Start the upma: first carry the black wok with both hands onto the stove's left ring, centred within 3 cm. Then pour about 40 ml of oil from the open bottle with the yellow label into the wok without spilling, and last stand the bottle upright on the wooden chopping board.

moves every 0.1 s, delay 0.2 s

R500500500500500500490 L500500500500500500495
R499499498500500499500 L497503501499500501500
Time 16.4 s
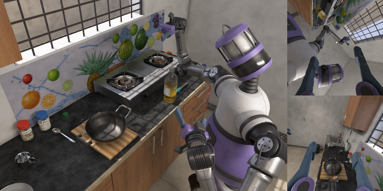C536 R509621551432507427428504569100e566695597 L541650427502507600409459505100e570718349

R496498496500500497485 L493507503497499501489
R492496493500500493500 L487513506495498503500
R488494489499499489494 L480521509492498506495
R486494486499500487500 L476525511491498507500
R485495487500501487500e508464510 L475526511491497507500
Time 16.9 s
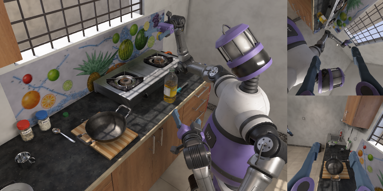C536 R506619548433514427428512568080e568686601 L536656429500515599411454507084e568717350

R486495488500501487494e496469503 L475526510492497508494
R485497486499501486500e479479494 L473528511492497510500
R482500485500502485494e466485486 L468531512492497512495
R480503483501503483500 L466533513493498513500
R481506483502505483493 L465535513494498514494
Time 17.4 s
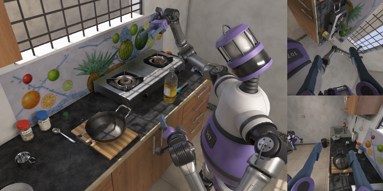C536 R497618540438532428435531570068e562671600 L520672436491529595420441511073e566718354

R483510485503506484500 L465535512495497516500
R483513487503507484494 L465535511496498517495
R483518488503508484500 L465535510496498517500
R484522489504508484494 L465536510497498516495
R486526491504509485500 L465536510498498517500
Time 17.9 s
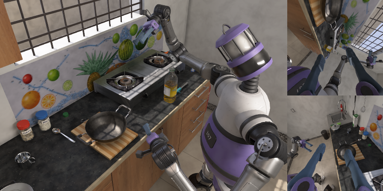C536 R487624532444555438457545578055e547664591 L501692442479534592441421515062e566723360

R487530493505510486496 L465536509498498517495
R488533495506511487500 L466536508499498516500
R489536497506511487500 L466536507499497515496
R490539498506511487500 L466537507498497515500e500511521
R490541500506512488500 L466537506498498515500e497508523
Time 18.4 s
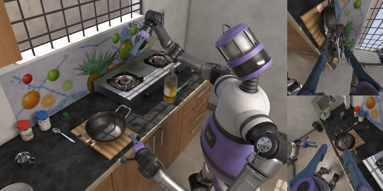C536 R480642528452575455486545588045e542664587 L481712447467529590467407517048e567729369

R491544502506512489500 L469534504499499513500e496505520
R492546502507512489500 L473529503499498511500e495502518
R493547503508513489500 L480522503499498508500
R493548505508513489500 L487514502499499505500
R494549506508512489500e500504500 L493507500
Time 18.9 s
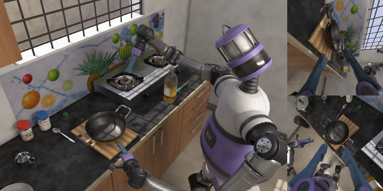C536 R475666529462589476517532593045e540669585 L466729450459523588489403520048e565731380

R494550507508512490500e500502500 L497502500
R495550509508512491500
R495551509509512491500
R495552510510512490500
R495551510510512491500
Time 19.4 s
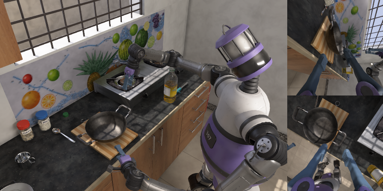C536 R471695533477597499543511590045e539673583 L464731450458522588490403520048e564731381

R496547510509511492500
R497541509508509493500
R497530507507507495500
R498520504505504497500
R499510503502502499500
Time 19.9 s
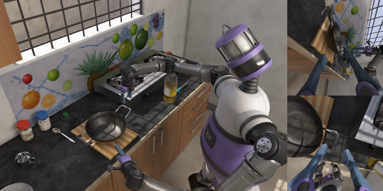C536 R469719538493598518559489580045e535680577 L464731450458523588490403520048e564731381

R500503501
R500500500500500500500
hold
R500500500500500500493
R500504501502500501500
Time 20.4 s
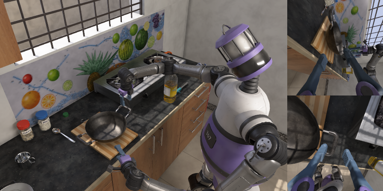C536 R469721539495598520561487579045e534681576 L464731450458522588490403520048e564731381

R500511501505499502491
R500520502508499503500
R499526504509499504500
R498528507507499503500
R498528508504500501496
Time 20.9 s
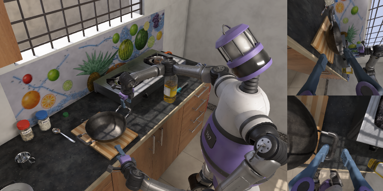C536 R469729540490595530560481578036e535683576 L464731450458522588490403520048e564731381

R496523510502500500500
R494517511501498500496
R491510515501495500500
R486504520503492499500
R482500522504489499500
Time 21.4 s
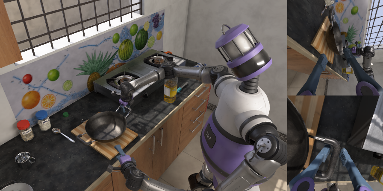C536 R466741546489593534557478579028e536687576 L464731450458522588490403520048e564731381

R479499522505488499500
R477499521506486500500
R475499519506485500500
R474498515506484500500
R472498510506484500500
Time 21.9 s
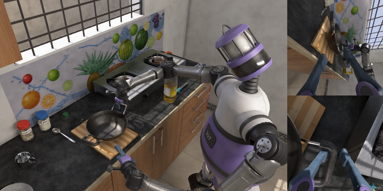C536 R454741558481590540536469588028e534685575 L464731450458522588490403520048e564731381

R471498505506484500500
R470499502506483501500
R470499497506483502500
R470499494506484502500
R471499491506484502500
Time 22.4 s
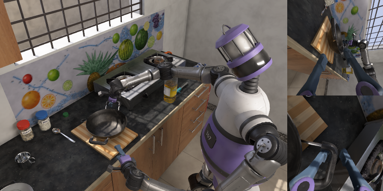C536 R438740560468585542508458591028e529684567 L464731450458523588490403520048e564731381

R471499489506483503500
R472499487506483503500
R473499485506484503500
R475499482506484503500
R477499479505484504500
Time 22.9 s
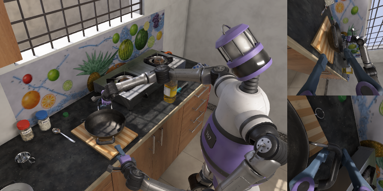C536 R422740554452579538482448583028e524684557 L464731450458523588490403520048e564731381

R482499480504487503500
R487500485503491502500
R493500491501495501500
hold
hold
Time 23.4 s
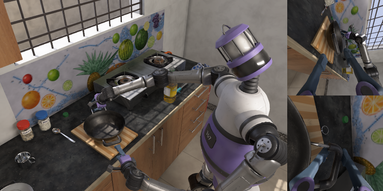C536 R413739546441574533468441574028e521685549 L464731450458522588490403520048e564731381

R502500500500500501500 L498501505501499501500
R503499501501499501503 L496503511502499501497
R505498503502499502500 L493504520502499501500
R506497503503499503505 L490505525502498501494
R507496504503499503500 L490506524502498501500
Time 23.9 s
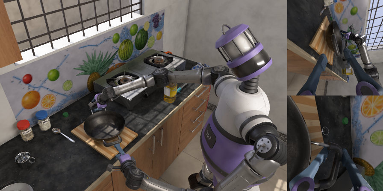C536 R414739546439572533468440573031e523685553 L462732455457520588491402518045e563731385

R507496504502498502500 L491505521
R507496504502498502500 L492503518
R506497504503499503500 L492502515
R505497503502499502500 L494503511500499500500
R503498502501499501500 L496502507500499500497
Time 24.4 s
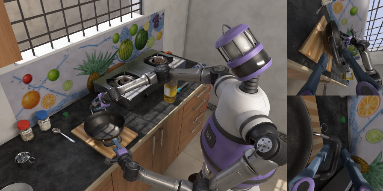C536 R418737548434567535469434569033e526684561 L457735466455518588492402516042e558729394

L498501503500500500500
R501500500
hold
R500500500500500500476 L500500500500500500461
hold
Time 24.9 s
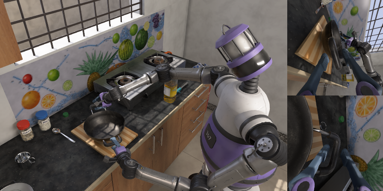C536 R419736549433566535469433568033e527684563 L456735468455517588492402516039e558728396

hold
hold
hold
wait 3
R500496500 L501497500
R500492500 L501492500
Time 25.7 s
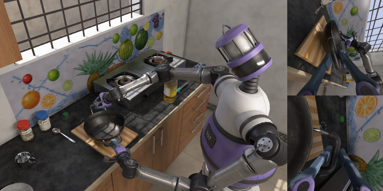C536 R419736549433566535469433568017e527684563 L456735468455517588492402515016e557728396

R501484503 L501484502
R503477506 L503477506
R507472514 L507473513e499498502
R511472521 L509471520e499499506
R514472530500501500500 L512472529501501501500
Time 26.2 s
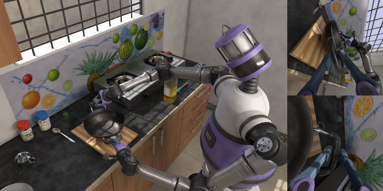C536 R420728552433566535469433568017e529680568 L457727471455518587492402516016e557727395

R516475536 L514474535
R516476540500501501500 L514475538
R515478541 L513477539500501500500
R514479542500502500500 L513479541
R513480543e519489519 L512480541501501500500e496492525
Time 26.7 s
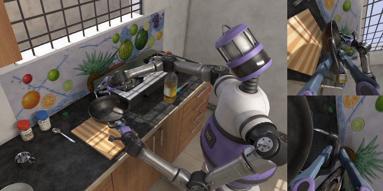C536 R427715570433566535470433568017e539674583 L463715488456518588492402516016e555725402

R514481544e520490518 L512482542501501500500e496490526
R514483545501502501500e520493517 L512483543500501500500e490484518
R514486545 L512485543500501500500e485479510
R514487544500502500500 L512487542e484476510
R516488544 L513489542500501500500e488476515
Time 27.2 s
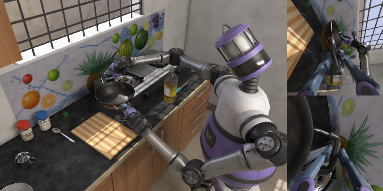C536 R435706594434566536471433569017e550670593 L469705512458518589492402516016e550717413

R517490544 L515492542e489475517
R518494543501502500500 L515495541500501500500e490475516
R518496539 L515497537e494478519
R515500531 L513500529e498484517
R512503523500501501500 L511504521
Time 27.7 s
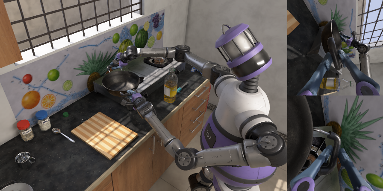C536 R443702619435566538472434569017e560669600 L477701536459517590493402516016e544704423

R508507513 L506508511
R504509506 L502510504e500498502
R501509502 L500510500e499498499
R501507501 L499508499500500500500e500501500
R501505500 L500506499
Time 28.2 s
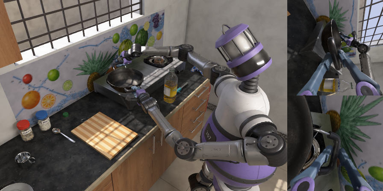C536 R448705628435566538473433570017e564669601 L481704545460517590493402516016e545701427

R501503500 L500504498
hold
hold
hold
L500500500500500500500
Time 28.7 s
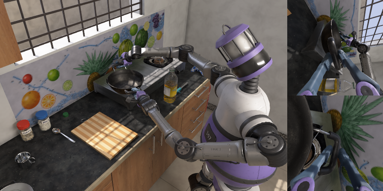C536 R448707628435565538474433569017e564670602 L481706545460517590493401516016e545702427

hold
hold
hold
L500501500500500500534
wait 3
R499501499
hold
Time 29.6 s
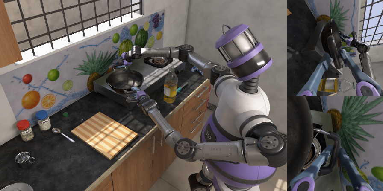C536 R448707628435566538474433570017e564670602 L481706545460517590493401516049e545702427

hold
R500500501 L501500495
R499499504 L503500488
R497496510500500501500 L508498480500500499500
R497495516500500501500 L512496471
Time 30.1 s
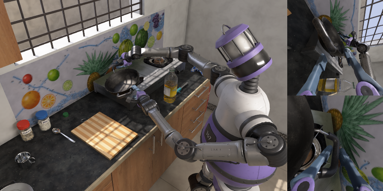C536 R448708628435566539474433570017e563670601 L482706544460517590494401516050e545704424

R498495519500501500500 L514494464500499500500
R499496520499502500500 L515495460500498500500
R500498521499502500500 L514496456500497500500
R502499521500503500500 L512497453500496500500
R503499521500504501500 L511498451500495500500
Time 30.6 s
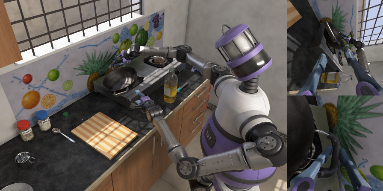C536 R446706638437566541477433571017e560670599 L488704525457518589492402516050e549718406

R505499521500504501500 L510498451500494500500
R507499521500504500500 L510498453500494500500
R508499521500505500500 L510499455500495500500
R509499520500506500500 L508499464500496500500e517512476
R511500521500507500500 L505499476500497500500e513508485
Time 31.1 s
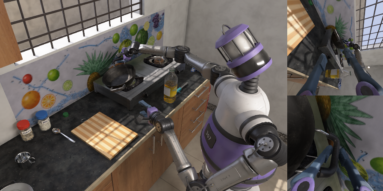C536 R449706650441565547484433573017e557670598 L495702496447518583491402515050e558727386

R513501521500508500500 L503500488
R514502521501508500500
R514501519501508499500
R514500516500508499500
R515501515500508500500
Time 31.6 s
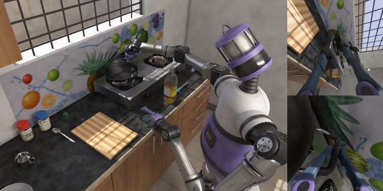C536 R454706660447565554493433574017e557670598 L496702489445518582490402515050e562730382

R515502514500508500500
R512502510500506499500
R508501507501504499500
R505500504501502500500
hold
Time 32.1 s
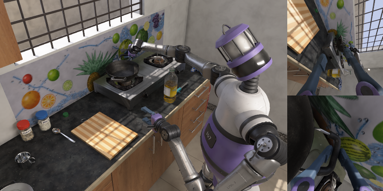C536 R462707667455566561503433574017e559670599 L496702489445518582490402515050e562729382

hold
hold
R500499500500500500528
hold
hold
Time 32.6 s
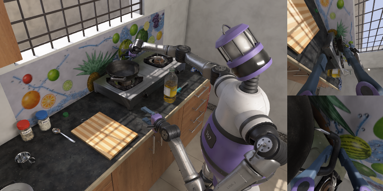C536 R462707668456565562504433574019e559670599 L496702489445518582490402515050e562729382

hold
R500500499 L500500498
R502497497 L502501493500499500500
R505493493 L504502486501498500503
R508487488 L507503476501498500500
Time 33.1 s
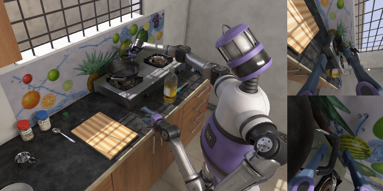C536 R463706668456565562504433574045e560670599 L497703488445518581490402515050e562730381

R511481485 L509505467500497500500
R512474484 L511506459500496500500
R512470484499499500500 L512506455500496500500
R512470486497497501500 L512506453500496500500
R513474488494495501500 L512507453500496500503
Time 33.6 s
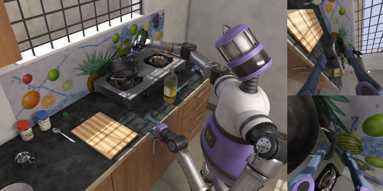C536 R469694660455565561504433574045e570667604 L502705468439517578489402514053e574732365

R517481490492492502500 L513507454500496500500
R521488490490490503505 L513507454500496500504
R525495490489488504500 L512506454500496500500
R529502490489486504514 L512506453500496500500
R532508490489486504500 L512507453500496500500
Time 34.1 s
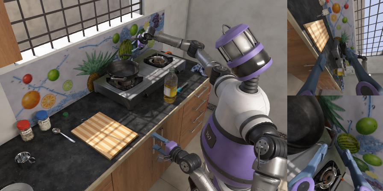C536 R479685653444571542494446584045e585666608 L510709442434518573488402513057e593725342

R534512491488486504509e541506502 L512507453500496500503
R536516491488486504500 L512507453500495500500
R538518490488486504509 L512507455500495500500
R540521489489486504500 L510505460500496500500
R540524489489486505509e534517493 L508505467500497500500
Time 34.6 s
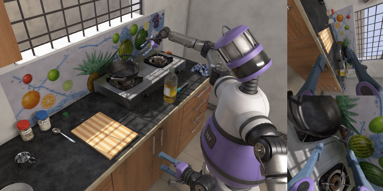C536 R499692648431572510474463589076e608668609 L517713416428518567487402512060e615706324

R540526488488486505500e529520493 L505504477
R540529486488485504510e525519492 L503503487
R541529485489486503500e523520491 L501501494500499500500
R540528483489486504505e519520491 L500500498
R540530481488486504500e517520490
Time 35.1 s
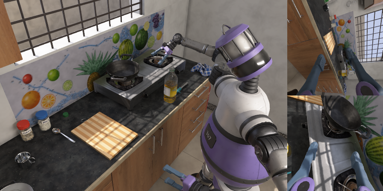C536 R521706641427564476453478586095e625678605 L520714405426518565487402512060e622692319

R538530479488487504500e515519490
R536530477488487505500e513521489
R534528473487487505500
R531527469487488505500
R527525467488489505500
